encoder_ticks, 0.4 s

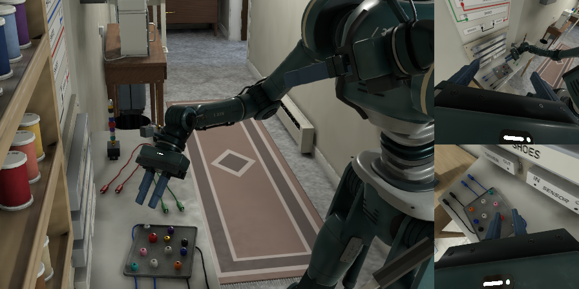R joints 21 32 -31 98 -130 55 -15, 532 -138 90, 51 50 -69, 69 -72 -1, 24. L joints 23 64 26 132 -64 79 -11, 339 227 485, 46 -77 -43, -88 -48 -9, 110. Torso joints 467. Base. Camera 701 879 719, -28 -86 -43, -95 30 2
2289,2414,1698,3168,571,2675,1872,24,2309,2779,2346,3554,1318,2945,1927,110,467,0,0,2048

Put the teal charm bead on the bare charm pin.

2405,2290,1607,2996,624,2664,1736,24,2309,2779,2346,3554,1319,2945,1926,110,467,0,0,2048
